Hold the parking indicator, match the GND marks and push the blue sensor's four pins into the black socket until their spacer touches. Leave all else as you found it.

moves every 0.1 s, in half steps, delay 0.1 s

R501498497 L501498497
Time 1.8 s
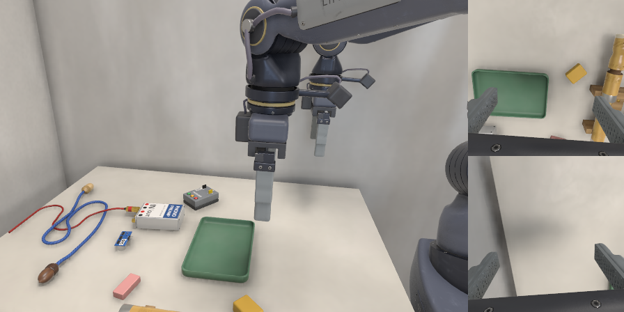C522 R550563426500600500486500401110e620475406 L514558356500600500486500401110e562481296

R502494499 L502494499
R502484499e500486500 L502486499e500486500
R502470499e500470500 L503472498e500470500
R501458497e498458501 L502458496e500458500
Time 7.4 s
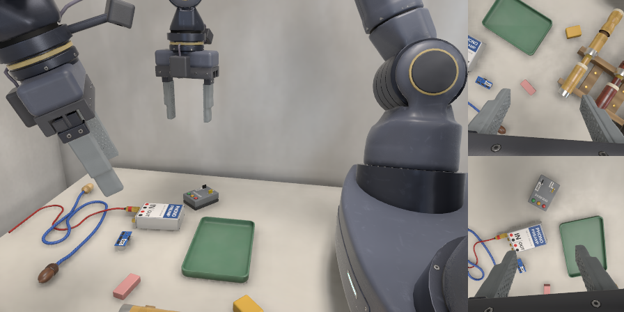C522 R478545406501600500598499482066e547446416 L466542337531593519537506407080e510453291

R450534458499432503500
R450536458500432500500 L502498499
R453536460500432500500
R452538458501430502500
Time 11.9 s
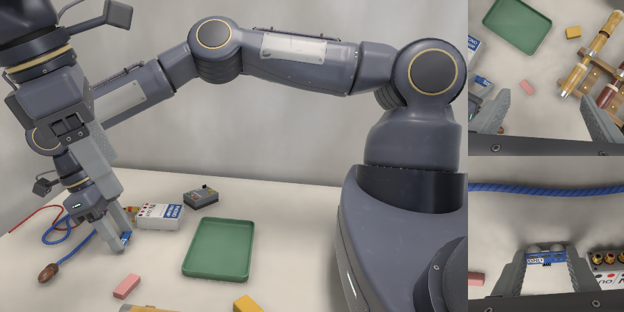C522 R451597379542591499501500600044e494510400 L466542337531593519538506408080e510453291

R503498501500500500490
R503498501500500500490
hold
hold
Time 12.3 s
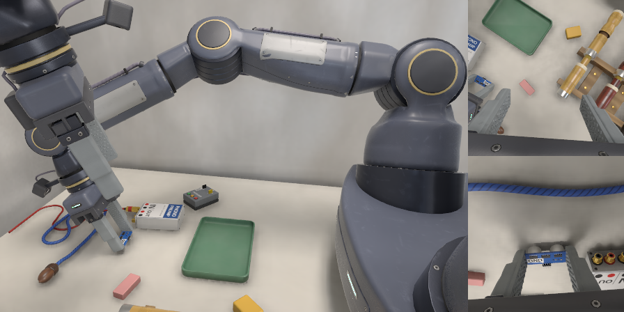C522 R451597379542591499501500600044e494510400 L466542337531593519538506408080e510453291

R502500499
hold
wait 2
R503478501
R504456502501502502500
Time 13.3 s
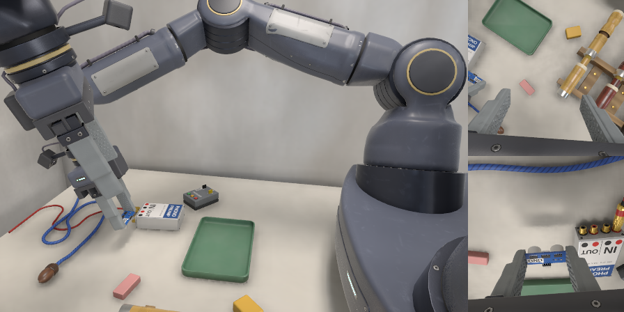C522 R453584381532595498508500600044e498497406 L466542337531593519538506408080e510453291

R537460548509534548500
R544468555510534550500 L501500502
R548476562516534551500 L498504520502498499500
R551482563520532551500 L496508544501496497500
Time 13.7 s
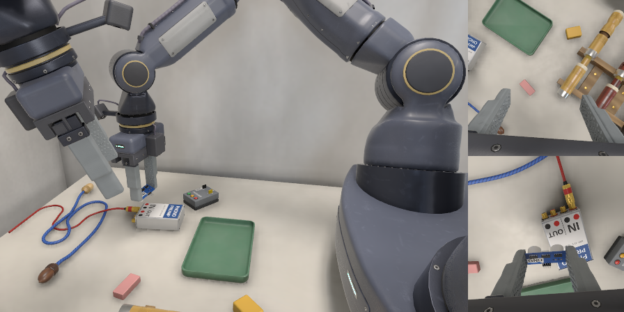C522 R460577392497600501532500595044e515472418 L466542337531593519538506408080e510453291

R549486560523530547500 L495514570501492495500
R544490551519524540500 L493520587501490495500
R539494542516520532500 L493524595503490494500
R536496537518518527500 L494526601502488492500
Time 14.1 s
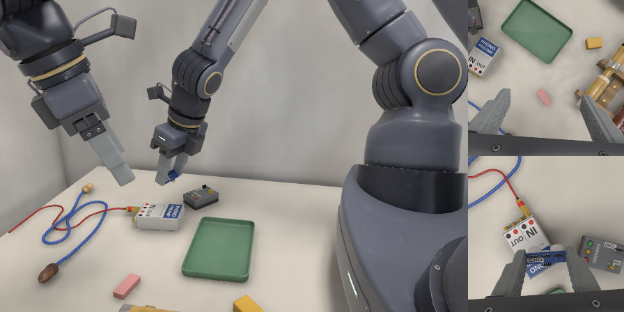C522 R469574404468593519550500587044e527455410 L464545352534592521543505410080e505458299

R537498539520516526500e499492466 L498526596502488492500
R538498541520516526500e494508513 L501524585503490494500
R541500546523516531500e483520531 L505524583504490495500
R547502553530518536500 L508528585502490496500
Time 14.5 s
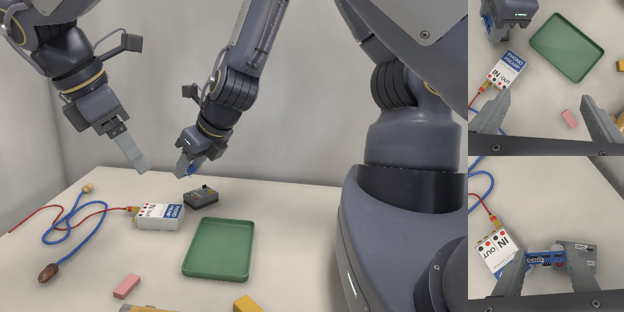C522 R477574413455582535560499580044e528452403 L464551372538589525550504414080e500468311

R559506558537520543500 L512534595503488494500
R560508551536518542500 L516538595502488492500
R554510538533516536500 L521542595505488493500
R542512524526514529500 L529544592505488493500
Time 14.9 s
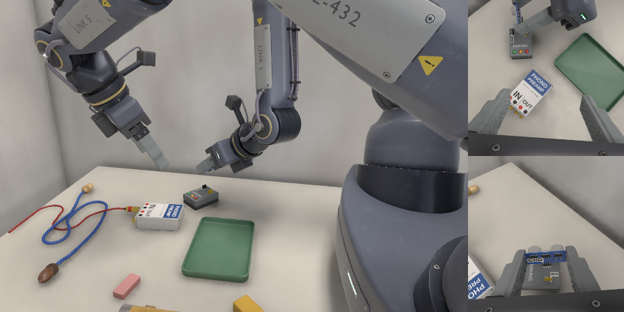C522 R489576424442557558570499571044e516464405 L466558392540587529557502418080e498479323

R532512511521510520500 L536546590505488493500
R519508505 L542550584503488494500
R508502502 L544550576503488494500
L544542560504490495500
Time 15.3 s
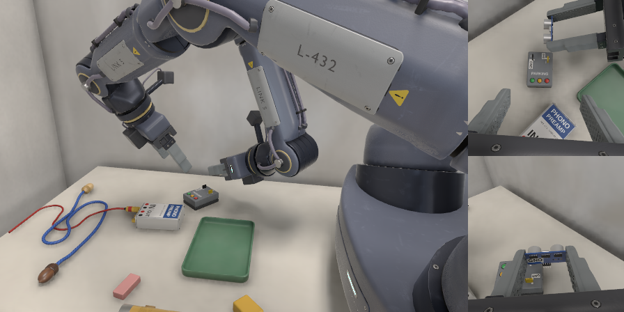C522 R494578426439543567574499567044e503481401 L474569410542584535564500423080e499491334

L533530541505492497500
L517514518503496498500
hold
hold
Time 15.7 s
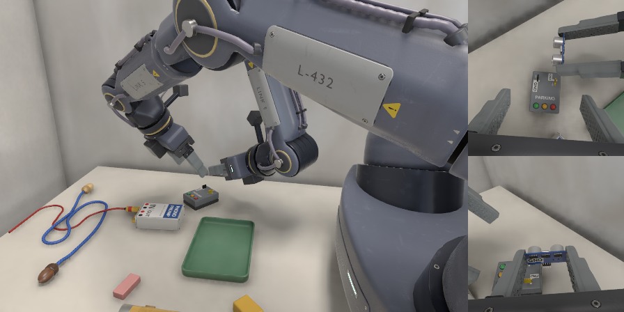C522 R494578427440543567574499567044e503481401 L479575418543582538567500426080e501497339

hold
R502498499501500502500
hold
hold
hold
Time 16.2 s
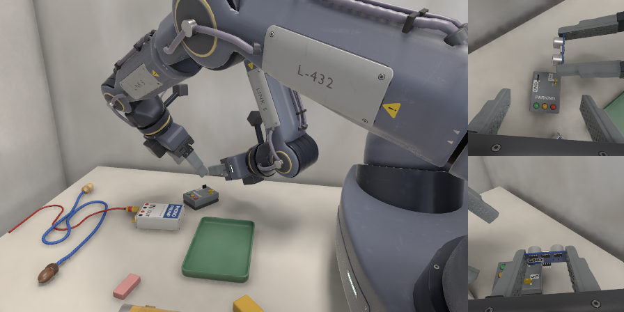C522 R494578427439542567574499567044e503482401 L479575418543582539567500426080e501497339

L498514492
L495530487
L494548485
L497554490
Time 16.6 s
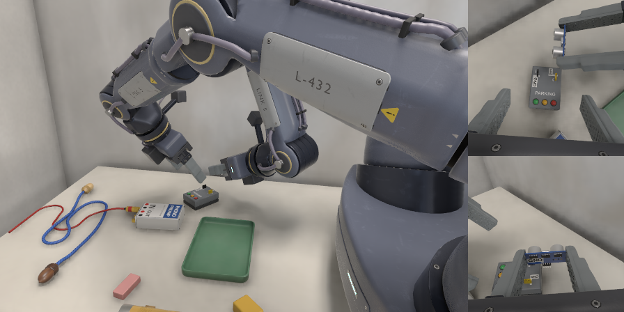C522 R494578427439542567574499567044e503482401 L478579416543582539567500426080e500498338

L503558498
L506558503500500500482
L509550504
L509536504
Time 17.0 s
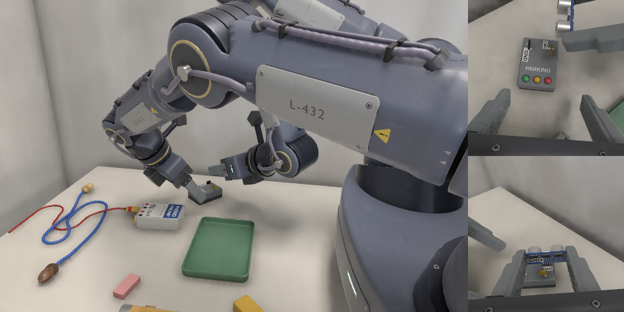C522 R494578427439542567574499567044e503482401 L478591416543582538567500426080e499507340

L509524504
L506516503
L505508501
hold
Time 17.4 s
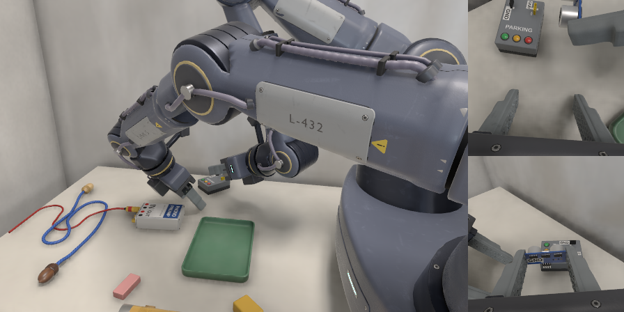C522 R494578427439542567574499567044e503482401 L480596418543582538567500426062e499512341

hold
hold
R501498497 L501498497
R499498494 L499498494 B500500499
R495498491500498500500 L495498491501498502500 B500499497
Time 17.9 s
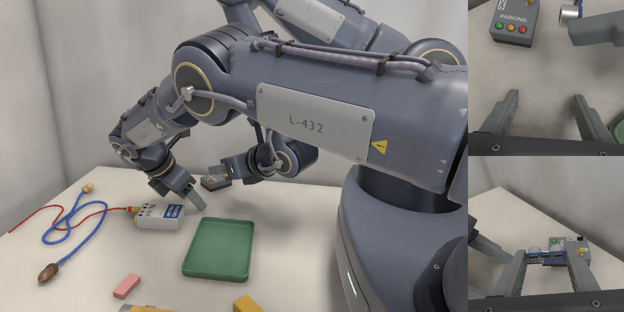C522 R494578427439542567574499567044e503482401 L480597418543582538567500426062e499512341

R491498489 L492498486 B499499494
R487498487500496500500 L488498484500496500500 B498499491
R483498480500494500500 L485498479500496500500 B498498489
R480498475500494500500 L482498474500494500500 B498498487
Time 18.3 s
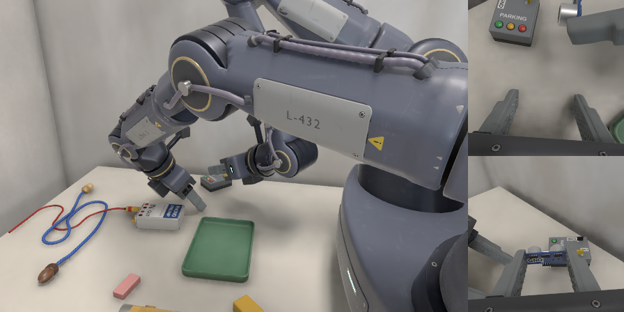C522 R494578427439542567574499567044e504481401 L480597417543582539567500426062e499511341

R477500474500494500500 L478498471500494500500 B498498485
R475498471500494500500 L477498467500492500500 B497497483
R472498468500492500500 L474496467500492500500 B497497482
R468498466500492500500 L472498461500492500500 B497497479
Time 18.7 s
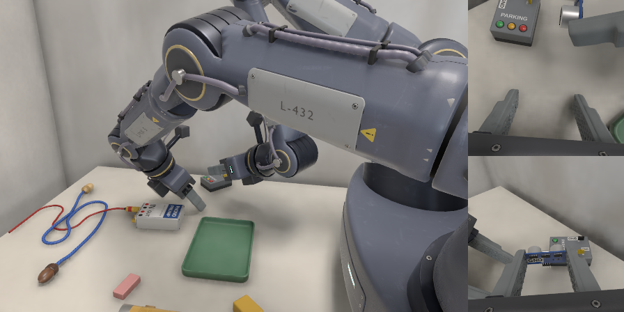C522 R494578426439542567574499567044e508480402 L480597417542582539568500426062e497508342

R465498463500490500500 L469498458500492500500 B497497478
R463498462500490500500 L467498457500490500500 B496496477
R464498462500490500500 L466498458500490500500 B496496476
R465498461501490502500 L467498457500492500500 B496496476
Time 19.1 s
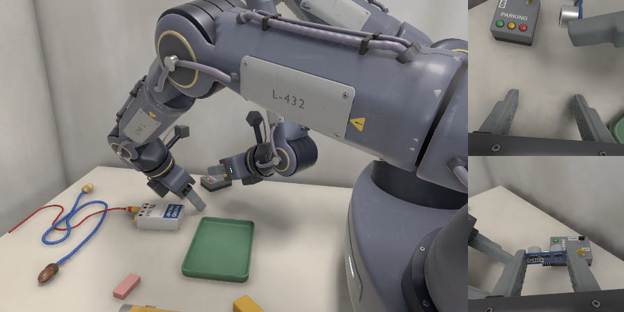C522 R494578426439542567574499567044e514479404 L480596417543582539568500426062e495505343

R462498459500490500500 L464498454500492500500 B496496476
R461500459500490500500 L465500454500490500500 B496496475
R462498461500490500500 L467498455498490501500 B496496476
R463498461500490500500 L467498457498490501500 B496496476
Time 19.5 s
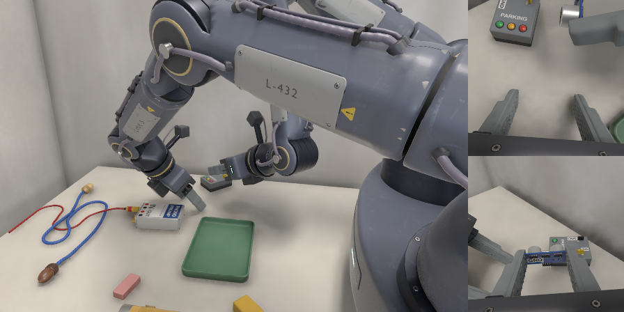C522 R494578426439542567574499567044e520478405 L480597417543582539567500426062e493502344

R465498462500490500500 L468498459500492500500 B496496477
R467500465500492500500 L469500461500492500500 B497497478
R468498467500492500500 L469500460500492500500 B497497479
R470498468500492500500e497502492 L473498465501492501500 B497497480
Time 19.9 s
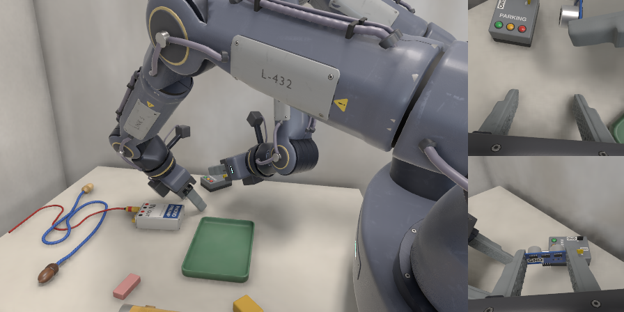C522 R494578427440542568574499567044e526478407 L480597418543582538567500426062e492500346

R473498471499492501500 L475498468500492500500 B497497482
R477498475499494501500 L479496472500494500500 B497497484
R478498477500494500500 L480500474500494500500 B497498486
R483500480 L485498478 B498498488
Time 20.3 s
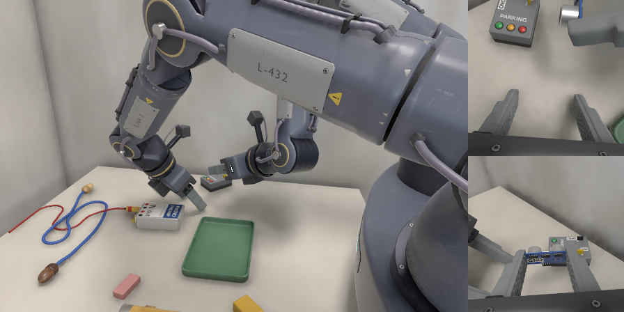C522 R494578427440542567574499567044e530478409 L480597418543582539567500426062e491498347

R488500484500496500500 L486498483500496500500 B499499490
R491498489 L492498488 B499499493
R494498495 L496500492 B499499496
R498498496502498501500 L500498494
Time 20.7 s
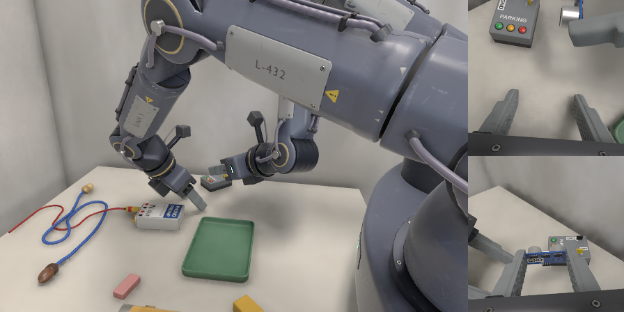C522 R494578427440542568574499567044e533478409 L480597418543582539567500426062e491497348

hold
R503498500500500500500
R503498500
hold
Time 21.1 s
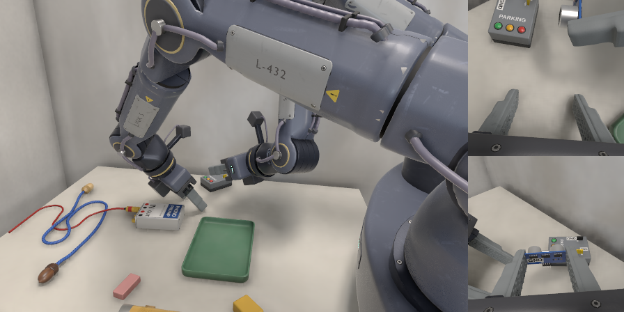C522 R494578427439542567574499567044e533478409 L480597418543582538567500426062e491497348

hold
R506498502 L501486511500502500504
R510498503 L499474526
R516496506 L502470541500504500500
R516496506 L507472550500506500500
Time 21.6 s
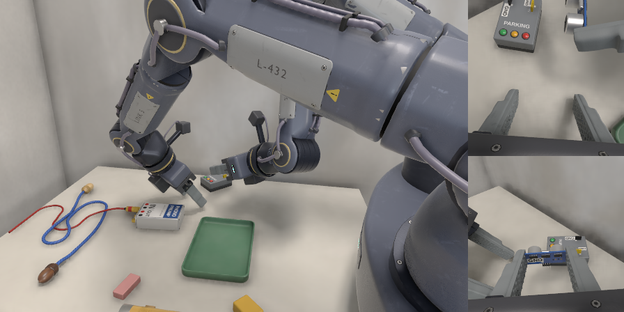C522 R495578427439542567574499567044e533478409 L480594420543582538566500425065e492497349

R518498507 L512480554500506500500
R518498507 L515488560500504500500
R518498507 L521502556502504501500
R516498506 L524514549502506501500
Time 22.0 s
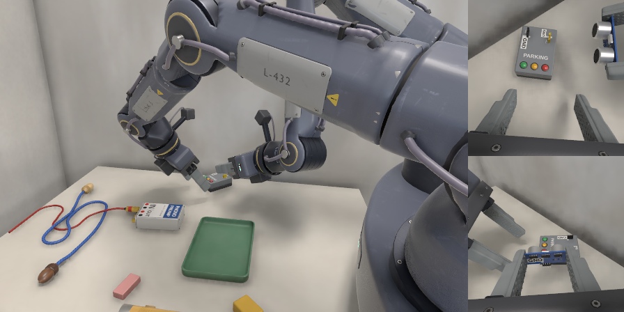C522 R498578429439542567574499567044e534478410 L482590431545582536563499423066e496502356

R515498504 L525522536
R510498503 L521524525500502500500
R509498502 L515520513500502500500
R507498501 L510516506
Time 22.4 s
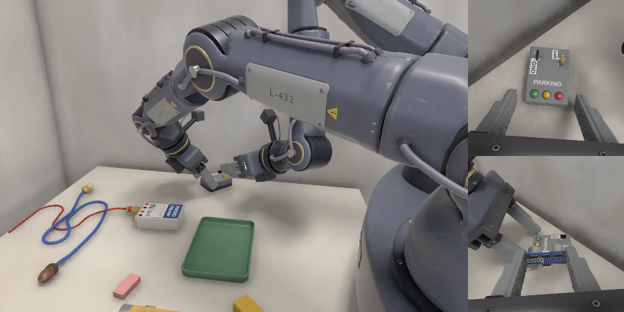C522 R501578430439542567574499567044e534478411 L486594440546582535561500421066e500510362

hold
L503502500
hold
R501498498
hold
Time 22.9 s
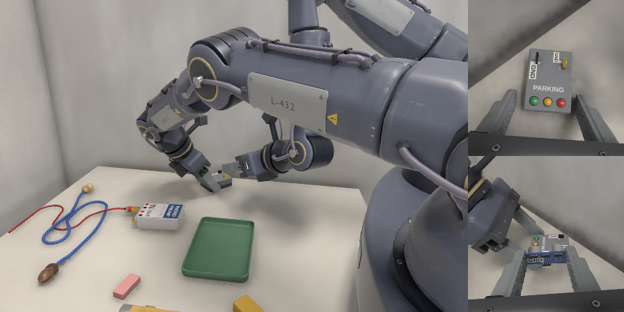C522 R502578430440542568574499567044e534478411 L487597441546582534560500420066e500513363

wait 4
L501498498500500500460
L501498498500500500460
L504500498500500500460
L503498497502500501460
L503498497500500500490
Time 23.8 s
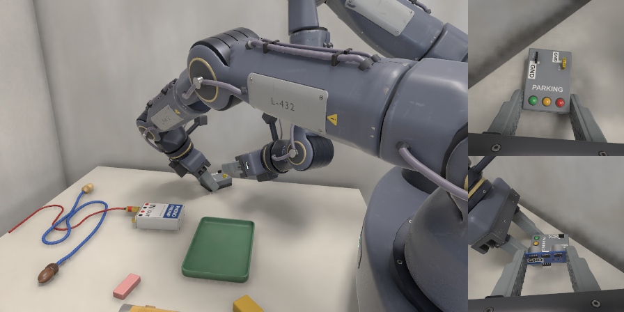C522 R502578430440542567574499567044e534478411 L487597441546582534560500420050e500513363

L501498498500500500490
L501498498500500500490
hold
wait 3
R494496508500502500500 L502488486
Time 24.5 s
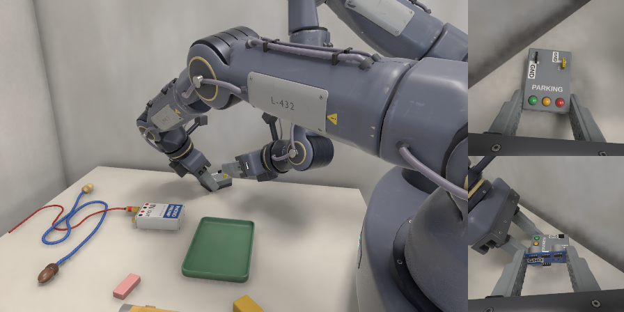C522 R502578430440542567574499567044e534478411 L487597441546582534560500420049e500513363

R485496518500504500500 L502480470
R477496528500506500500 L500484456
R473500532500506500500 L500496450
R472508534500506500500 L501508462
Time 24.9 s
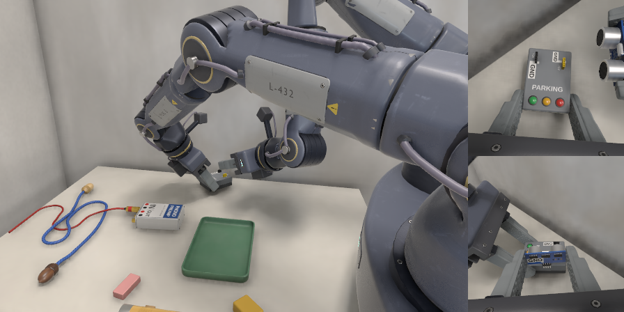C522 R499577434441542569576499565044e535477413 L487594436546582535560500420049e498505360

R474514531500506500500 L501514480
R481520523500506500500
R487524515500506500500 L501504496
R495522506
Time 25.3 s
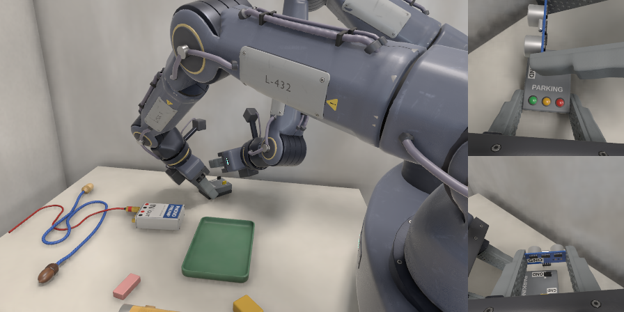C522 R493580440445542572579499561044e534479415 L487597431546582534560500420049e496503357

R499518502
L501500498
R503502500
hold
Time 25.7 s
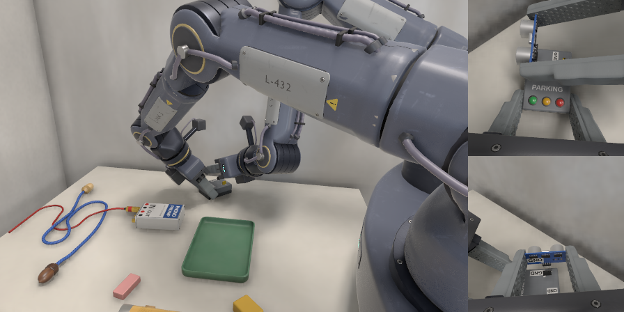C522 R492584441446542573580499560044e532483415 L487597431546582534560500420049e496503357

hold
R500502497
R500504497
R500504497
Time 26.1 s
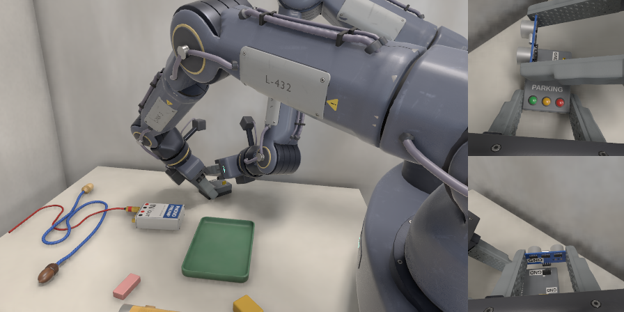C522 R492585441446542572580499560044e532483415 L487597431546582534560500420049e496503357

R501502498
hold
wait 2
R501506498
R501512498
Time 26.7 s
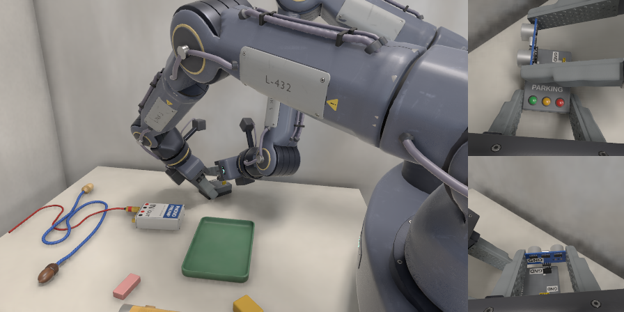C522 R492585441446542573580499560044e532484415 L487597431546582534560500420049e496503357

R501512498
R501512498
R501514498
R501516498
